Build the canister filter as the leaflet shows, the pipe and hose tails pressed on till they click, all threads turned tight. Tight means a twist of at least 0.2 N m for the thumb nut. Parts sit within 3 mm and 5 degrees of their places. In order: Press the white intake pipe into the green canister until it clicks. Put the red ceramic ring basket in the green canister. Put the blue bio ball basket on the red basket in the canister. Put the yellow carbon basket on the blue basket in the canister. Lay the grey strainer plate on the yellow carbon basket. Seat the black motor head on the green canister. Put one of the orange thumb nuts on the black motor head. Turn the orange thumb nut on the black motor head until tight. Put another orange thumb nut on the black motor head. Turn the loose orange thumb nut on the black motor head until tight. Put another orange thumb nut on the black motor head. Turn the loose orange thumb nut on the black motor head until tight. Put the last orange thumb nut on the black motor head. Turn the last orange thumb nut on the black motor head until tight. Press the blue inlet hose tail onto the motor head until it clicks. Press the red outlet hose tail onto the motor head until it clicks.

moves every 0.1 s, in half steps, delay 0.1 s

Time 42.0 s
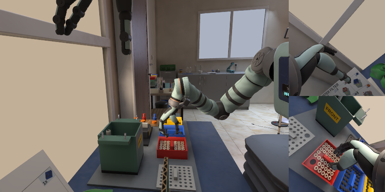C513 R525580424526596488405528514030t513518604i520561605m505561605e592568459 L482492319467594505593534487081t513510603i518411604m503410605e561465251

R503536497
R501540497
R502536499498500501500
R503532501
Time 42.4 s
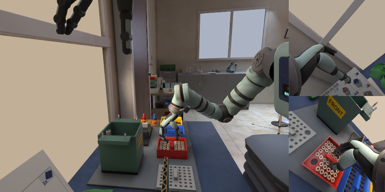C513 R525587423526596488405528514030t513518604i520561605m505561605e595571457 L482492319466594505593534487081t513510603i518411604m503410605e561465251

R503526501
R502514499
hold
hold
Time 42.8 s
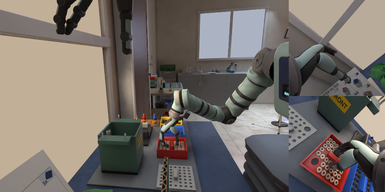C513 R525592423526596487405528514030t513518604i520561605m505561605e598573456 L482492319466594505593534487081t513510603i518411604m503410605e561465251

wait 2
Rt500503500i500498500m500497500
Rt500505500i500496500m500495500
hold
Rt500504500i500496500m500495500
Rt500504500i500496500m500495500
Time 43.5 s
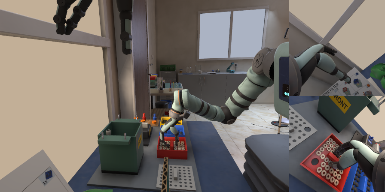C513 R525592423526596487405528514023t513522604i520558605m505557605e598573456 L482492319466594505593534487081t513510603i518411604m503410605e561465251

Ri500496500m500495500
Rt500503500i500496500m500495500
Rt500503500i500496500m500497500
Rt500504500i500496500m500500499
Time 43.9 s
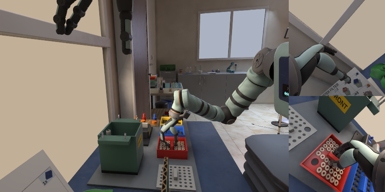C513 R525592423526596487405528514015t513525604i520553605m505552606e598573456 L482492319466594505593534487081t513510603i518411604m503410605e561465251

Rt500504500i500496500
Rt500499500i500495500m500501500
Rt500502500i500499500m500498500
Rt500506498i499498499m500496499
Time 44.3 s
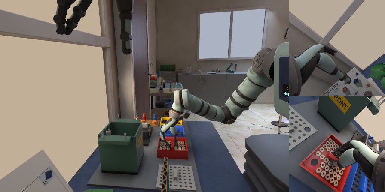C513 R525592423526596487405528514012t513527605i520550606m505552605e598573456 L482492319466594505593534487081t513510603i518411604m503410605e561465251

Rt501512496i499497498m500494498
R503492501i499496498
R503470501i499495498m500495498
R502444499e472488504
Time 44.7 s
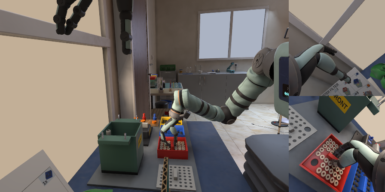C513 R525592423526596487405528514009t513529604i520550605m505550605e598573456 L482492319466594505593534487081t513510603i518411604m503410605e561465251

R500430500500502500500i499494498
R497420499500504500500m499494498
R487400494501512502500e432424553
R477382489501522502500e411374580
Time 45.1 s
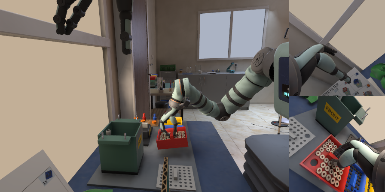C513 R525578423525596487405527515008t513529604i520550605m505550605e591568459 L482492319466594505593534487081t513510603i518411604m503410605e561465251

R468374488501530502500e406344571
R463378485501538502500
R450394477503550501500e417342512
R437418471503562503500e420348483
